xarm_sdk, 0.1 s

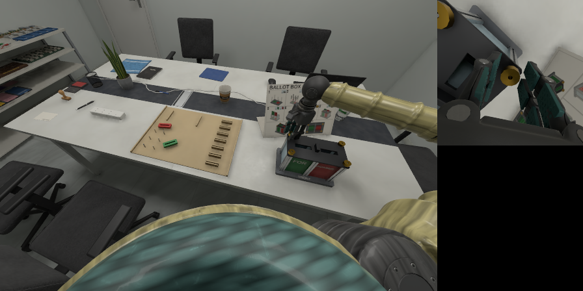R 533 -490 173, 0 0 -100, 100 -7 0, 38. Base. Head -15 51. Camera 124 -21 716, 61 -16 -78, -26 -97 0
arm.set_servo_cartesian([532.9, -489.6, 172.6, -180.0, -0.2, 86.0])
arm.set_gripper_position(291)
base.move(0.0, 0.0, 0.0)
head.move(-14.9, 51.0)

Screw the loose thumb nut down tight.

arm.set_servo_cartesian([533.1, -490.3, 173.1, -180.0, -0.3, 112.0])
head.move(-14.8, 51.0)
